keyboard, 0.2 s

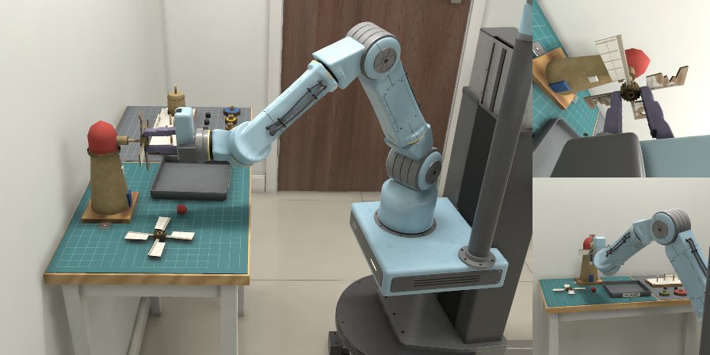R -222 541 1083, -100 3 -1, -3 -100 0, 25. Base. Camera 693, 1 49 87, 100 -2 0

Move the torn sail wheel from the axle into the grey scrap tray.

> d17 f6 w8 k2 e3 l5 x6
